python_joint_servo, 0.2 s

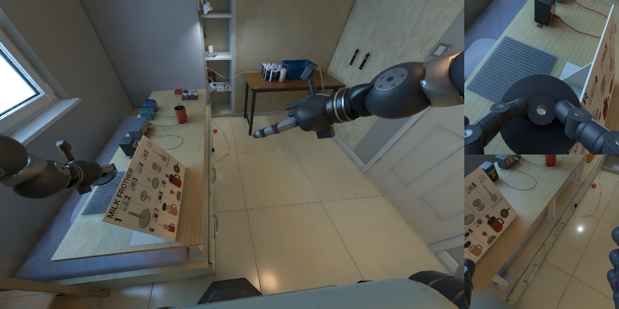R joints 116 72 -75 142 -68 3 -136, 480 -168 498, 64 44 -63, 57 -82 0, 126, tips 0 -75 145, 23 74 147, 0 74 147, -23 74 147. L joints 112 79 -105 138 -83 -36 -103, 504 408 324, 65 26 -71, 37 -93 0, 23, tips 0 22 145, 23 -80 144, 0 -19 146, -23 -80 144. Torso joints 792. Base. Camera 133 -4 741, 70 -8 -71, -10 -99 0
right.servo_j([2.024, 1.261, -1.316, 2.474, -1.181, 0.047, -2.365])
right.gripper.move(0.126)
right.move_thumb(0.000, -0.075, 0.145)
right.move_index(0.023, 0.074, 0.147)
right.move_middle(0.000, 0.074, 0.147)
right.move_ring(-0.023, 0.074, 0.147)
left.servo_j([1.957, 1.379, -1.829, 2.408, -1.447, -0.630, -1.791])
left.gripper.move(0.023)
left.move_thumb(0.000, 0.022, 0.145)
left.move_index(0.023, -0.080, 0.144)
left.move_middle(0.000, -0.019, 0.146)
left.move_ring(-0.023, -0.080, 0.144)
torso.move(0.792)
base.move(0.000, 0.000, 0.000)

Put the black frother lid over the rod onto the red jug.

right.servo_j([2.029, 1.251, -1.314, 2.478, -1.185, 0.045, -2.353])
left.servo_j([1.957, 1.392, -1.828, 2.409, -1.441, -0.631, -1.804])
left.gripper.move(0.008)
left.move_thumb(0.000, 0.016, 0.143)
left.move_middle(0.000, -0.012, 0.144)
base.move(0.020, -0.050, 0.017)
